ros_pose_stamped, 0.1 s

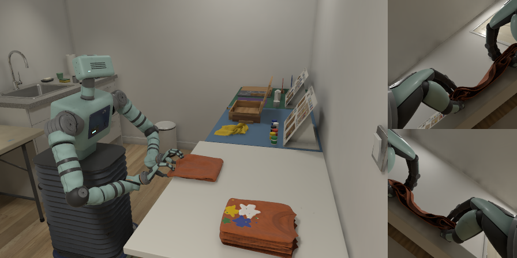R 534 -69 13, 95 22 -20, 21 0 98, 22, tips 13 20 105, 18 55 106, 3 54 106. L 536 57 13, 95 -22 -20, -21 0 -98, 23, tips 13 -20 105, 18 -55 105, 4 -55 106. Base. Camera 982 -1222 690, -26 90 -35, 96 27 -3
right_pose: {position: {x: 0.5339, y: -0.0692, z: 0.0125}, orientation: {x: 0.497, y: 0.594, z: 0.505, w: 0.381}}
right_gripper: {position: 0.0216}
right_thumb: {thumb_x: 0.0129, thumb_y: 0.0202, thumb_z: 0.1046}
right_index: {index_x: 0.0178, index_y: 0.0546, index_z: 0.1056}
right_middle: {middle_x: 0.0032, middle_y: 0.0541, middle_z: 0.1056}
left_pose: {position: {x: 0.5361, y: 0.0570, z: 0.0131}, orientation: {x: -0.496, y: 0.596, z: -0.503, w: 0.382}}
left_gripper: {position: 0.0229}
left_thumb: {thumb_x: 0.0129, thumb_y: -0.0196, thumb_z: 0.1046}
left_index: {index_x: 0.0178, index_y: -0.0554, index_z: 0.1052}
left_middle: {middle_x: 0.0037, middle_y: -0.0547, middle_z: 0.1055}
base: {forward: 0.0000, left: 0.0000, turn_left: 0.000}

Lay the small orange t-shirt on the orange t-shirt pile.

right_pose: {position: {x: 0.5329, y: -0.0693, z: 0.0138}, orientation: {x: 0.497, y: 0.594, z: 0.505, w: 0.381}}
right_gripper: {position: 0.0116}
right_thumb: {thumb_x: 0.0129, thumb_y: 0.0252, thumb_z: 0.1046}
right_index: {index_x: 0.0178, index_y: 0.0486, index_z: 0.1056}
right_middle: {middle_x: 0.0032, middle_y: 0.0481, middle_z: 0.1056}
left_pose: {position: {x: 0.5358, y: 0.0571, z: 0.0147}, orientation: {x: -0.496, y: 0.596, z: -0.503, w: 0.382}}
left_gripper: {position: 0.0138}
left_thumb: {thumb_x: 0.0129, thumb_y: -0.0246, thumb_z: 0.1046}
left_index: {index_x: 0.0178, index_y: -0.0514, index_z: 0.1052}
left_middle: {middle_x: 0.0037, middle_y: -0.0487, middle_z: 0.1055}
base: {forward: 0.0001, left: 0.0000, turn_left: 0.000}
